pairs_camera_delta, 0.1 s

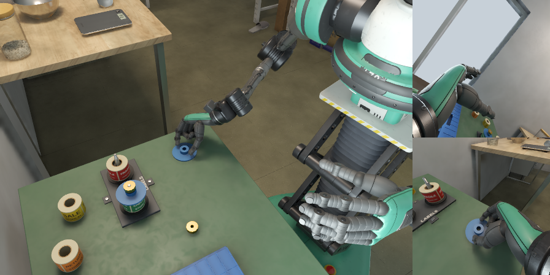R -66 26 996, -37 88 29, -73 -47 49, 26, tips 15 18 124, 15 74 125, 6 43 74, -10 40 66, -21 39 59. L 162 63 461, -88 -32 35, 45 -35 82, 96, tips 15 12 123, 21 -106 124, 4 -106 125, -13 -107 122, -28 -104 102. Camera 749, 0 -70 -71

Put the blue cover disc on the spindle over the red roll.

R: position x=+0 y=+0 z=+0 thumb thumb_x=+0 thumb_y=+1 thumb_z=+0 index index_x=+0 index_y=+1 index_z=+0 middle middle_x=+0 middle_y=+1 middle_z=+0 ring ring_x=+0 ring_y=+0 ring_z=-1 little little_x=+0 little_y=+0 little_z=+0 | L: position x=+0 y=+0 z=+0
